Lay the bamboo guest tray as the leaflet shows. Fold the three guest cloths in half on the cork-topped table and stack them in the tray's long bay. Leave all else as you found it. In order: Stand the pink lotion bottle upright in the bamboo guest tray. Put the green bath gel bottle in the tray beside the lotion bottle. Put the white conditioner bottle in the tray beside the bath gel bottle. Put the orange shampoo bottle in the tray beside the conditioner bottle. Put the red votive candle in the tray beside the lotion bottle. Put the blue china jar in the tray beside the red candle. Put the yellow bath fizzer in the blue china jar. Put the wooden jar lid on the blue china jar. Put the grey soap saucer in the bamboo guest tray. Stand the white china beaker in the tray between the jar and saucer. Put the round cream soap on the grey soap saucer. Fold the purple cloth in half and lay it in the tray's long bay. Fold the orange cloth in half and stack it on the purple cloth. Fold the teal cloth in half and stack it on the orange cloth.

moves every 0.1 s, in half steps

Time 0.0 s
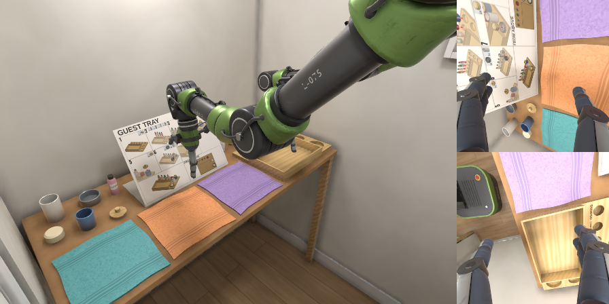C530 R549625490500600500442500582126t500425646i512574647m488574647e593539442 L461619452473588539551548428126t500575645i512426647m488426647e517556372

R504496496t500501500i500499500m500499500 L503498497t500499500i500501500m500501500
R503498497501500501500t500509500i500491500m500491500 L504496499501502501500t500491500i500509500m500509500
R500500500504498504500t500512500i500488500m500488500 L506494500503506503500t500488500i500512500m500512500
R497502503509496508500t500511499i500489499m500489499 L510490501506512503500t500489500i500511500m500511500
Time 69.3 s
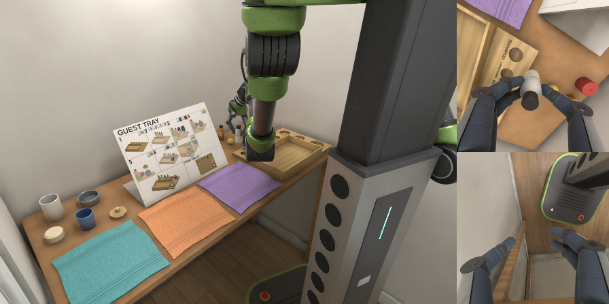C530 R637672492500600500426500432055t500463646i512536647m488536647e644594399 L510641547501600500408501538023t500519645i512478646m488479647e526616459

L567500487501540498500
L564506488500534500500
L558514489500528500500
L550518491500522500500
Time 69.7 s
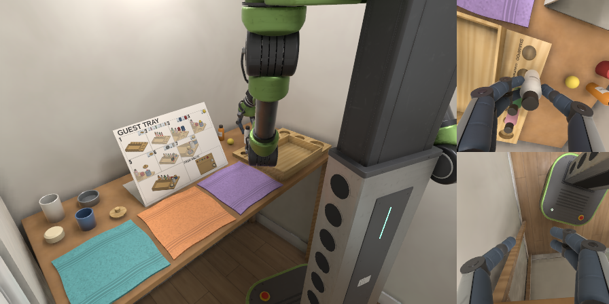C530 R637672492500600500426500432055t500463646i512536647m488536647e644594399 L522642545501600500419501559023t500519645i512478646m488479646e529617455

L535524493
L524528496501508498500
L511526497
L504522498
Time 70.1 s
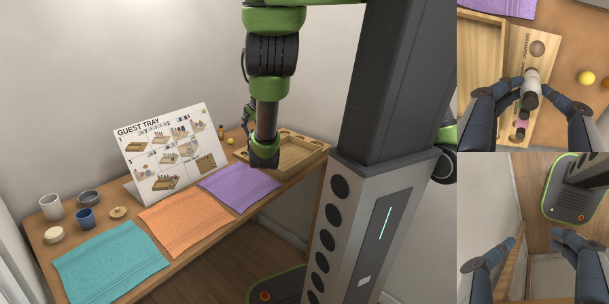C530 R637672492500600500426500432055t500463646i512536647m488536647e644594399 L527646544501600500423501564023t500519645i512478646m488479647e530618452

L501514498
hold
hold
hold
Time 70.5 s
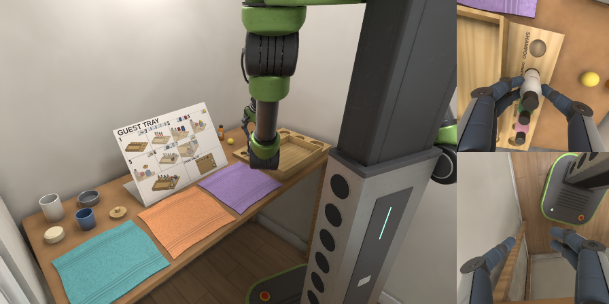C530 R637672492500600500426500432055t500463646i512536647m488536647e644594399 L527648544501600500423501564023t500519645i512478646m488479647e530618452

hold
L499502497
L499504497
L499508497
L498508499
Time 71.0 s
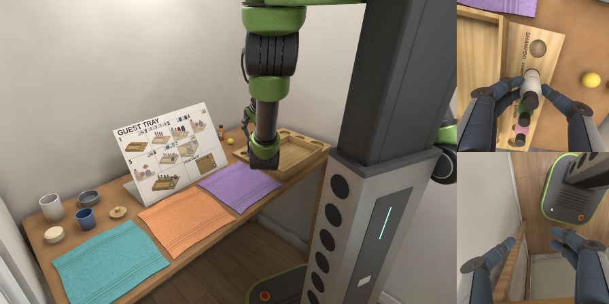C530 R637672492500600500426500432055t500463646i512536647m488536647e644594399 L527649544501600500423501564023t500519645i512478646m488479647e530618451

L500510500
L500510500
L501510498
L499510497
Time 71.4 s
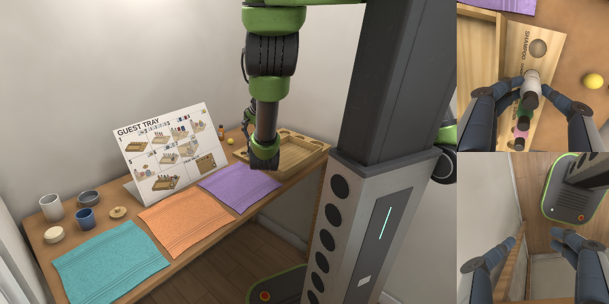C530 R637672492500600500426500432055t500463646i512536647m488536647e644594399 L527651544501600500423501564023t500519645i512478646m488479647e529618451

L499510497500502500500
L499510497
L501510498
L500510500
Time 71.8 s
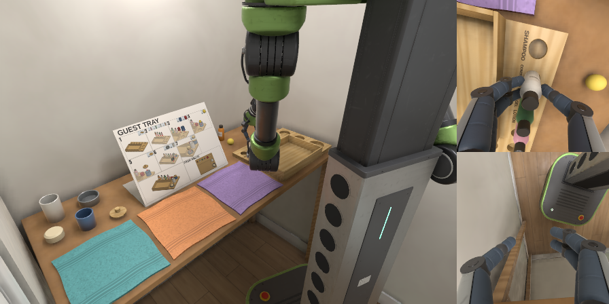C530 R637672492500600500426500432055t500463646i512536647m488536647e644594399 L527653544501600500424501565023t500519645i512478646m488479646e529619450

L500510500
L498510499
L499508497
L501498498
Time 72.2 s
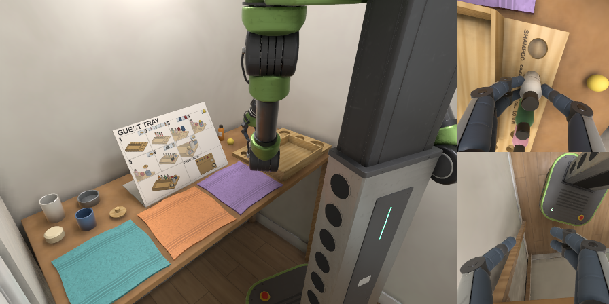C530 R637672492500600500426500432055t500463646i512536647m488536647e644594399 L527654544501600500424501565023t500519645i512478646m488479646e529619450

L499498497
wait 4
Lt500492498m500508498
Lt500496499i500503499m500504499
Lt500501500i500499500m500499500
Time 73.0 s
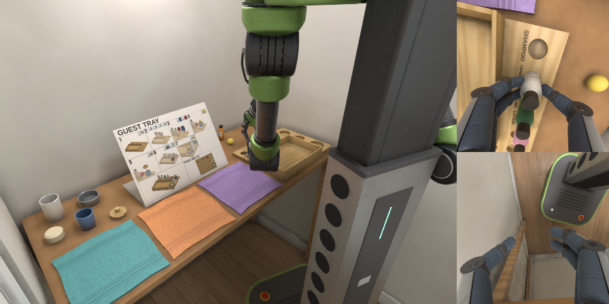C530 R637672492500600500426500432055t500463646i512536647m488536647e644594399 L527653544501600500424501565025t500520645i512478646m488479647e529619450

Lt500502500i500498500m500498500
Lt500503500i500497500m500497500
Lt500504500i500496500m500496500
Lt500510500i500491500m500491500
Lt500512500i500490500m500490500
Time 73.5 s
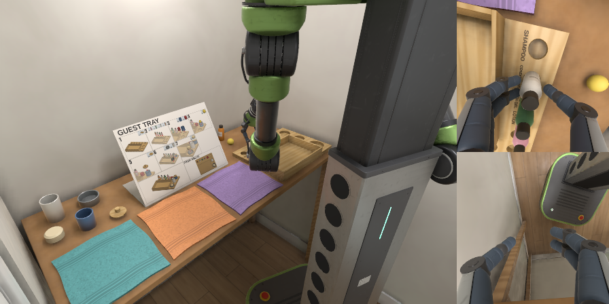C530 R637672492500600500426500432055t500463646i512536647m488536647e644594399 L527653544501600500424501565039t500528646i512471646m488472647e529619450

Li500493500
hold
Lt500502500m500498500
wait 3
L501488498
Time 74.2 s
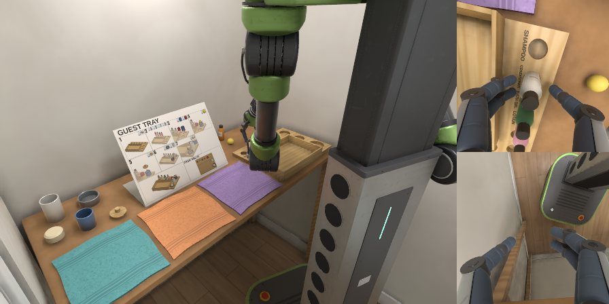C530 R637672492500600500426500432055t500463646i512536647m488536647e644594399 L527653544501600500424501565052t500535645i512466646m488466647e529619450

L501478498
L500464500
L498454499
L498442499
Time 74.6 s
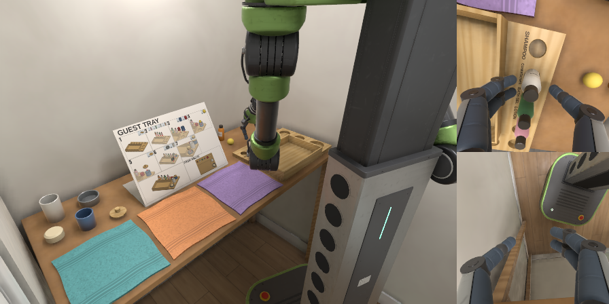C530 R637672492500600500426500432055t500463646i512536647m488536647e644594399 L527649544501600500424501565052t500535645i512466646m488466647e529618451

L498434499
L495428504500496500500
L487426510499492502500
L471440524499484502500
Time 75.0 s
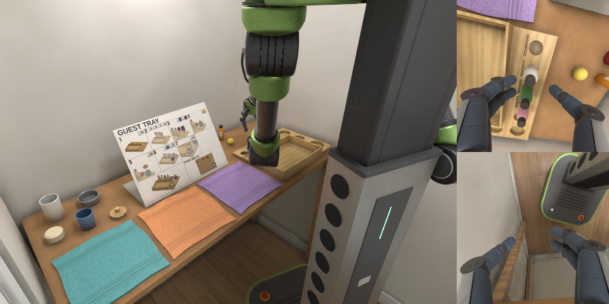C530 R637672492500600500426500432055t500463646i512536647m488536647e644594399 L526638545501600500423501563052t500535645i512466646m488466647e530617456

L455460538499476502500
L444478550500468500500
L438488556500466500500
L437494557500464500500
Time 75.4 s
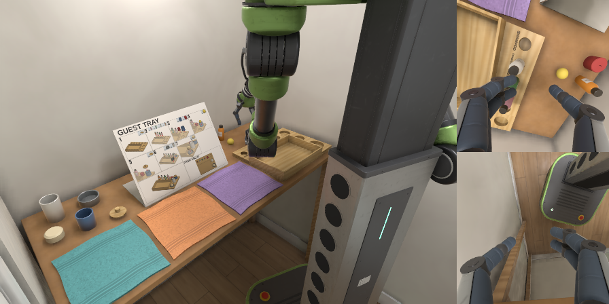C530 R637672492500600500426500432055t500463646i512536647m488536647e644594399 L518633553501600500414501551052t500535645i512466646m488466647e528612465

L435496556502464501500
L435498556502464501500
L435498556501464503500
L435496556501466503500
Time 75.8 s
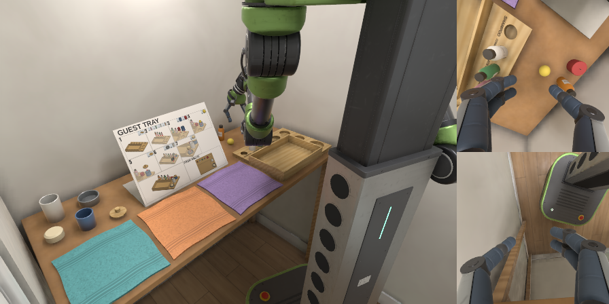C530 R637672492500600500426500432055t500463646i512536647m488536647e644594399 L508633562501600500405501532052t500535645i512466646m488466647e525606476

L435496556501466503500
L438496556502466501500
L439498554502466501500
L445506548502472501500
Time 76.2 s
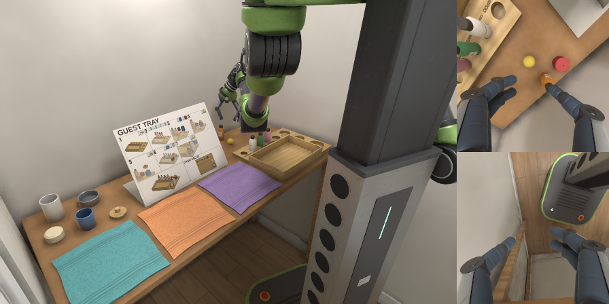C530 R637672492500600500426500432055t500463646i512536647m488536647e644594399 L498632571500600500401500515052t500535645i512466646m488466647e521598486

L452514541500478500500
L464524532500484500500
L475530522
L484530514
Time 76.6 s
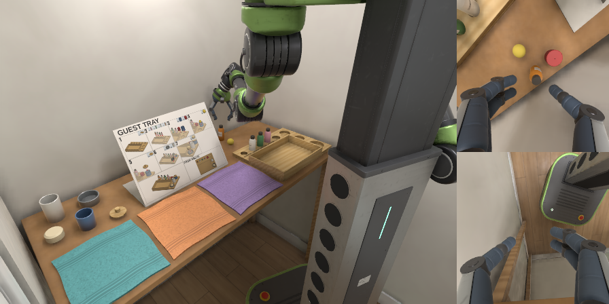C530 R637672492500600500426500433055t500463646i512536647m488536647e644594399 L490636578500600499400500502052t500535645i512466646m488466647e518591493

L490524508502498501500
hold
L497506501
hold
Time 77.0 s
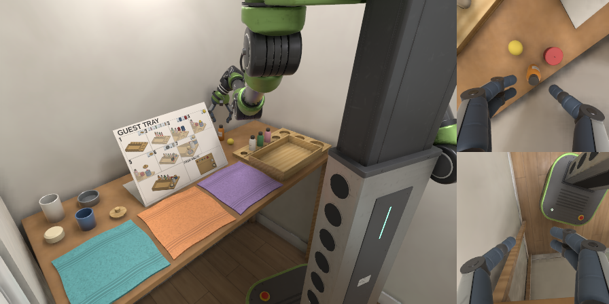C530 R637672492500600500426500433055t500463646i512536647m488536647e644594399 L489639579500600500400500501052t500535645i512466646m488466647e517590494

hold
hold
L498506499
L496514500
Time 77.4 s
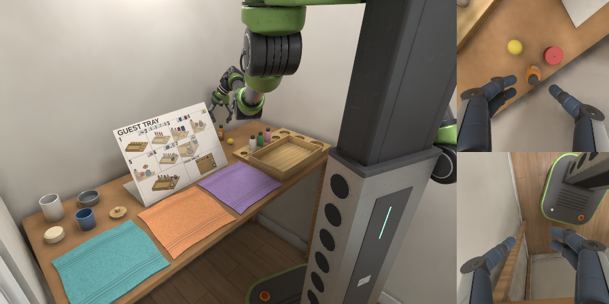C530 R637672492500600500426500432055t500463646i512536647m488536647e644594399 L489640580500600500400500501052t500535645i512466646m488466647e517590494

L494522499
L492528498
L494536499
L497540498
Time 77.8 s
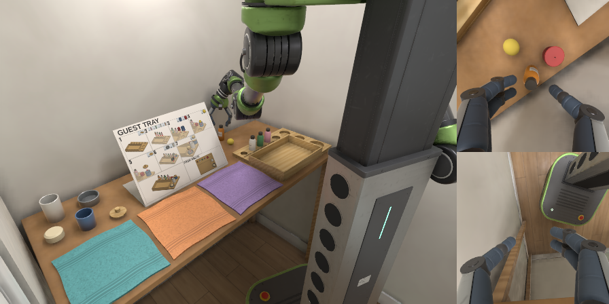C530 R637672492500600500426500432055t500463646i512536647m488536647e644594399 L488645580500600500400500501052t500535645i512466646m488466647e517590494

L498542499
L499540497
L499536497
L499532497
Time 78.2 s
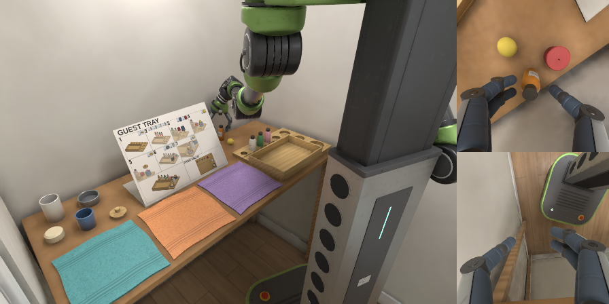C530 R637672492500600500426500432055t500463646i512536647m488536647e644594399 L488652580500600500400500501052t500535645i512466646m488466647e517589494

L501526498
L501518498
L501510498
hold
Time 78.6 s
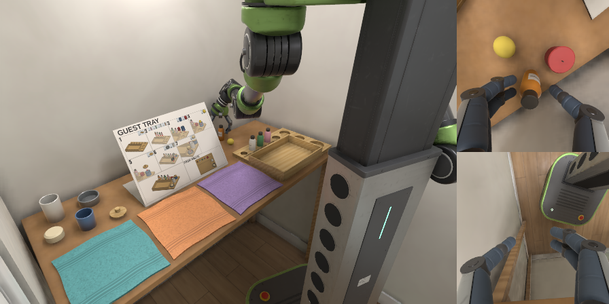C530 R637672492500600500426500432055t500463646i512536647m488536647e644594399 L488655580500600500400500501052t500535645i512466646m488466647e517589494

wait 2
Lt500496500i500504500m500504500
Lt500495500i500505500m500505500
Lt500495500m500505500
Lt500495500i500504500m500505500
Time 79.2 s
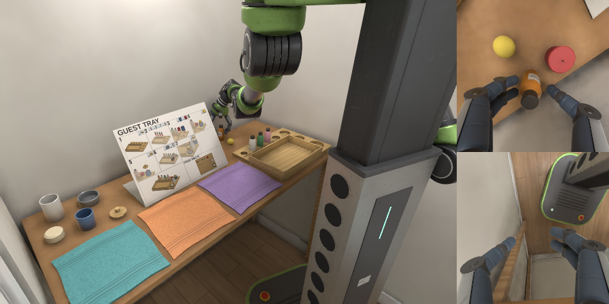C530 R637672492500600500426500432055t500463646i512536647m488536647e644594399 L488655580500600500400500501043t500530646i512470646m488470647e517589494

Lt500495500i500504500m500505500
Lt500495500i500504500m500505500
Lt500495500i500504500m500505500
Lt500495500i500504500m500505500
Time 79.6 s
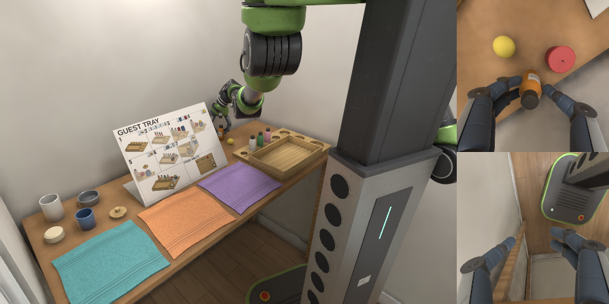C530 R637672492500600500426500432055t500463646i512536647m488536647e644594399 L488655580500600500400500501031t500524646i512475646m488476647e517589494

Lt500495500i500504500m500505500
Lt500495500i500504500m500505500
Lt500499500i500504500m500505500
Lt500497499i500501500m500502499
Lt500493497i500504499m500504498
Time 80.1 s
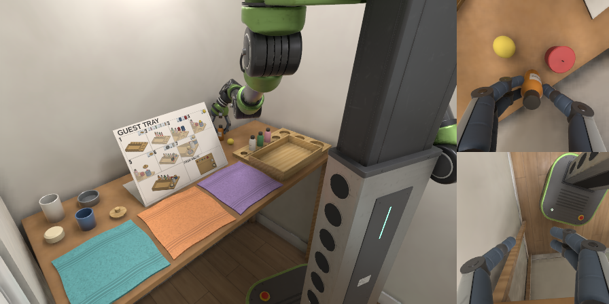C530 R637672492500600500426500432055t500463646i512536647m488536647e644594399 L488655580500600500400500501026t500522646i512478647m488480647e517589494

Lt500489496i500506498m500507497
Lt500489496i500507497m500508497
Li500508498
Li500508498m500508498
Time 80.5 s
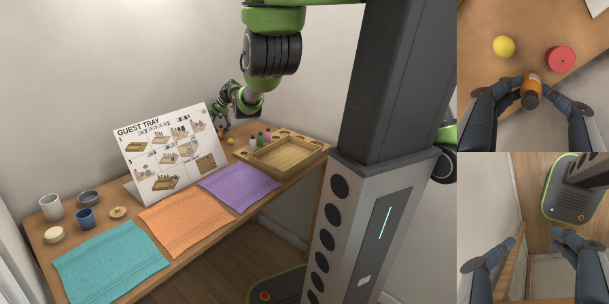C530 R637672492500600500426500432055t500463646i512536647m488536647e644594399 L488655580500600500400500501023t500519645i512478646m488480646e517589494

hold
hold
L499490497
L499478497
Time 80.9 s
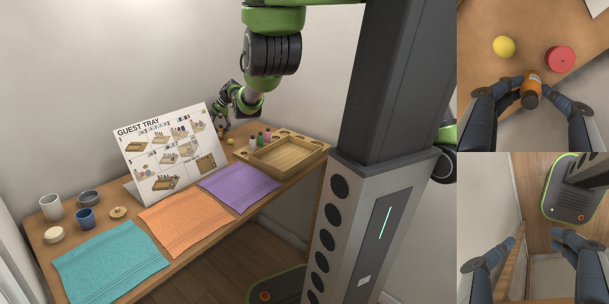C530 R637672492500600500426500433055t500463646i512536647m488536647e644594399 L488655580500600500400500501023t500519645i512478646m488480646e517589494

L499466497
L499458497
L501448498
L502442497500502500500
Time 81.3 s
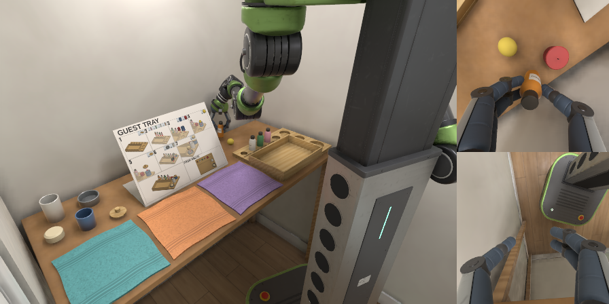C530 R637672492500600500426500432055t500463646i512536647m488536647e644594399 L488649580500600500400500501023t500519645i512478646m488480646e517590494

L506438487500506500500
L513440475498512499500
L523454455498520499500
L532472440499528497500
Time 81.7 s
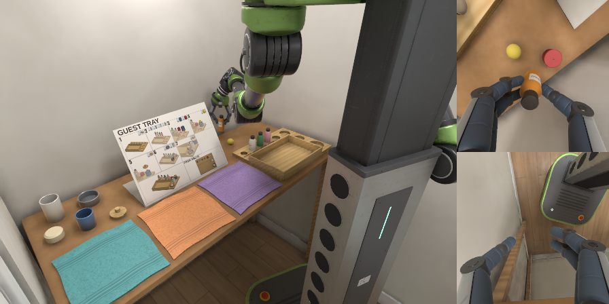C530 R637672492500600500426500432055t500463646i512536647m488536647e644594399 L489639577500600500400500507023t500519645i512478646m488480646e518593490

L538488427499534497500
L540496424498538499500
L540498424498538499500
L540500424498538499500
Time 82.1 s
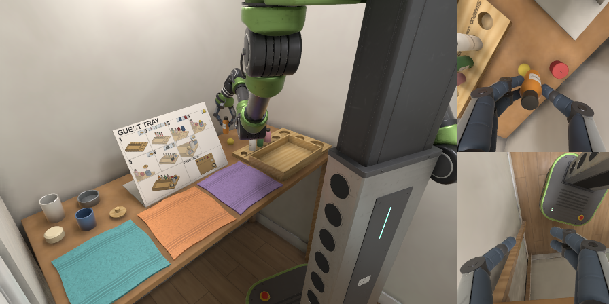C530 R637672492500600500426500433055t500463646i512536647m488536647e644594399 L496638565501600499404501527023t500519645i512478646m488480646e520605478

L540500424498536499500
L540500424498536499500
L542502425498534499500
L545506427499530497500
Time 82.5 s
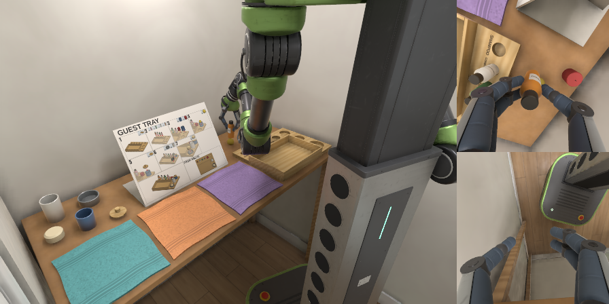C530 R637672492500600500426500432055t500463646i512536647m488536647e644594399 L502638553501600499411502546023t500519645i512478646m488480646e523613465

L547510430498524499500
L550514434500520500500
L549514439500516500500
L543514445500514500500
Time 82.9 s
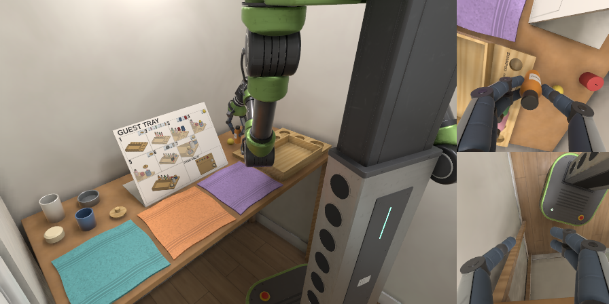C530 R637672492500600500426500432055t500463646i512536647m488536647e644594399 L510640542501600498418502557023t500519645i512478646m488480646e525618453

L538516453498510499500
L531520461498508499500
L522526471
L513530482500504500500
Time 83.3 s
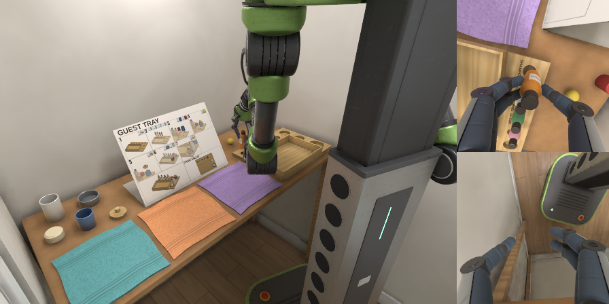C530 R637672492500600500426500432055t500463646i512536647m488536647e644594399 L516644535501600498421502561023t500519645i512478646m488480646e527620446

L506528490
L503522495t500491497i500509497m500509497
L501514498
hold
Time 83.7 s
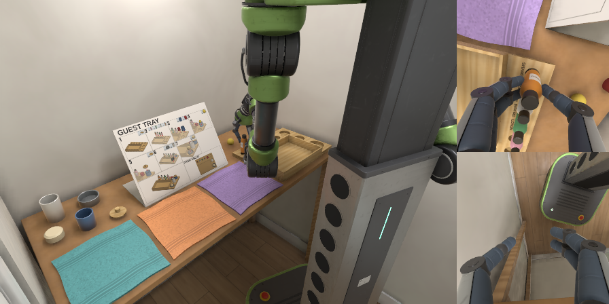C530 R637672492500600500426500432055t500463646i512536647m488536647e644594399 L516648534501600498421502562023t500520645i512478646m488480646e527620443

hold
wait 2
L501500498
L501504498
L503508499
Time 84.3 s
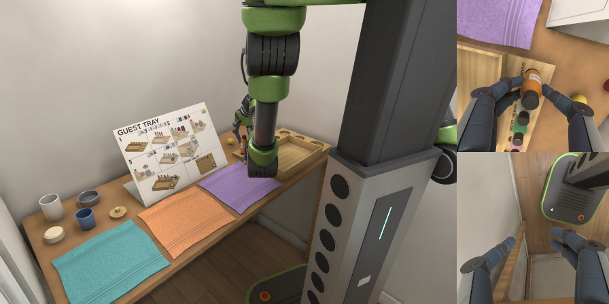C530 R637672492500600500426500432055t500463646i512536647m488536647e644594399 L517648534501600498421502562023t500520645i512478646m488480646e527621443

L501510498
L501510498
L501510498
L500510500
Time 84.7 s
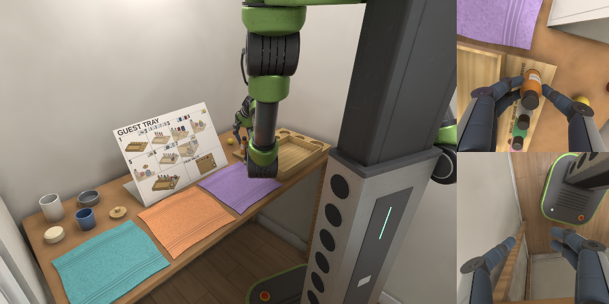C530 R637672492500600500426500432055t500463646i512536647m488536647e644594399 L517650534501600498421502562023t500520645i512478646m488480646e527621443

L500510500
L500510500
L499510497
L501510498
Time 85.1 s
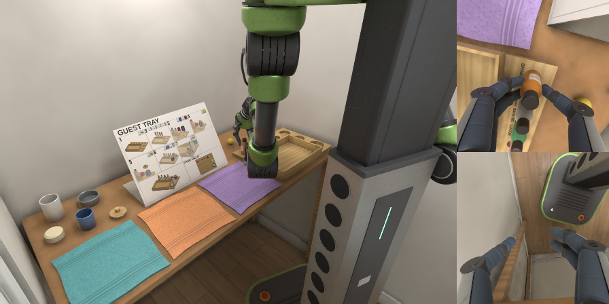C530 R637672492500600500426500432055t500463646i512536647m488536647e644594399 L517652534501600498421502562023t500520645i512478646m488480646e527621442

L501510498
L500510500
L498510499
L498508499
